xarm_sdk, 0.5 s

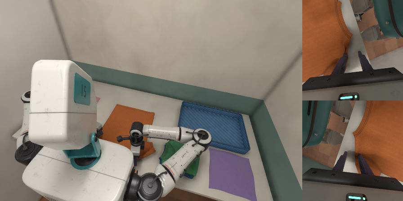R 251 -117 26, -13 0 -99, 97 23 -12, 45. L 252 145 26, -13 0 -99, -97 23 12, 45. Base. Camera -123 -249 887, 71 13 -69, 25 -97 7
right.set_servo_cartesian([251.3, -116.6, 26.2, -172.9, -1.5, 102.9])
right.set_gripper_position(297)
left.set_servo_cartesian([251.8, 144.9, 25.9, 173.0, -1.7, -103.0])
left.set_gripper_position(301)
base.move(0.0, 0.0, 0.0)

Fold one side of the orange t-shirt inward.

right.set_servo_cartesian([230.1, -119.7, 28.1, -169.3, -2.3, 102.8])
left.set_servo_cartesian([230.6, 149.1, 28.8, 168.8, -2.5, -102.8])
